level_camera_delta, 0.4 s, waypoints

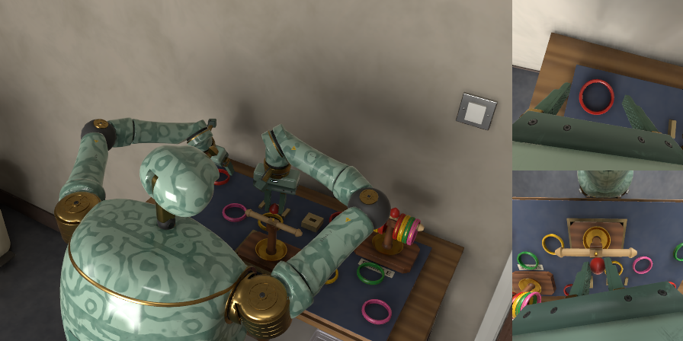R 83 1039 1192, 0 100 0, -96 0 28, 26. L -88 1170 1538, 25 87 42, 87 -1 -50, 95. Base. Camera 2085, 2 61 79, 100 -3 0

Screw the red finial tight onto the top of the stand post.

R498506490500500500496 L500500500 B500500500
